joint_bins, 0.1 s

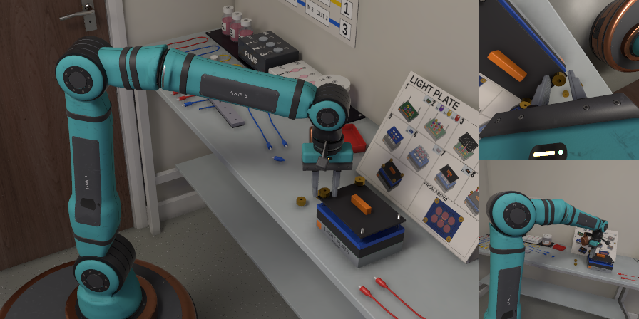R joints 34 -1 101 0 80 -102, 549 -324 113, 0 0 -100, -93 37 0, 34. Base. Camera -118 -1504 1110, 30 77 -56, 93 -37 -2

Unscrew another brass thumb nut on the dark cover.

128 128 128 128 127 169 78 128 128 128
